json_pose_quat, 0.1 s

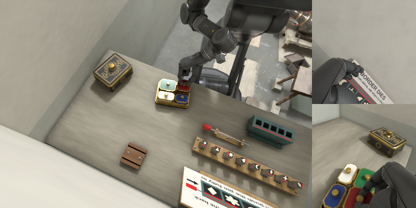R 310 -273 879, 45 -3 -89, -3 -100 2, 3, tips 15 34 124, 16 58 125, 7 45 63, -10 43 56, -22 42 51. L 502 245 1105, 27 -96 2, -96 -27 -4, 96, tips 15 12 123, 21 -106 124, 4 -106 125, -13 -107 122, -28 -104 102. Base. Camera 735 -352 1580, -40 -3 -91, -14 99 3
{"right": {"position": [0.310, -0.273, 0.879], "rotation": [0.014, 0.973, -0.010, 0.229], "gripper": 0.003, "thumb": [0.015, 0.034, 0.124], "index": [0.016, 0.058, 0.125], "middle": [0.007, 0.045, 0.063], "ring": [-0.010, 0.043, 0.056], "little": [-0.022, 0.042, 0.051]}, "left": {"position": [0.502, 0.245, 1.105], "rotation": [0.418, 0.550, -0.436, 0.577], "gripper": 0.096, "thumb": [0.015, 0.012, 0.123], "index": [0.021, -0.106, 0.124], "middle": [0.004, -0.106, 0.125], "ring": [-0.013, -0.107, 0.122], "little": [-0.028, -0.104, 0.102]}, "base": [0.000, 0.000, 0.000]}

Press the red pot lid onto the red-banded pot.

{"right": {"gripper": 0.001, "thumb": [0.015, 0.040, 0.122], "index": [0.017, 0.052, 0.123], "middle": [0.007, 0.045, 0.064], "ring": [-0.010, 0.043, 0.057], "little": [-0.022, 0.041, 0.052]}, "left": {"position": [0.502, 0.245, 1.104]}}
